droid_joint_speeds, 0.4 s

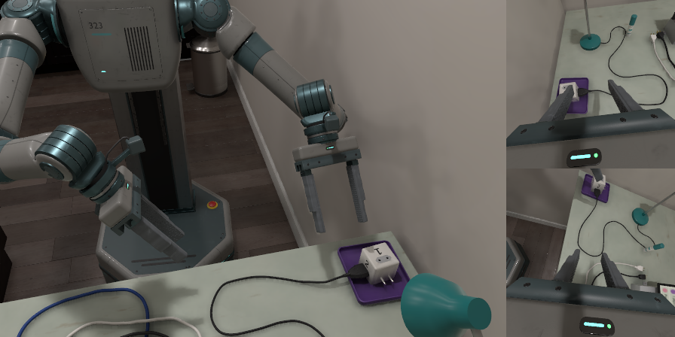R joints 73 4 -53 71 -106 83 -43, 724 138 181, 11 57 -81, 97 11 21, 52. L joints 34 45 -8 115 -145 96 31, 683 468 157, 68 13 -72, 20 -98 1, 84. Torso joints 650. Camera 1252 215 811, -75 9 -65, 12 99 0

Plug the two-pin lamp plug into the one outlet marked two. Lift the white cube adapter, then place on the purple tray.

done
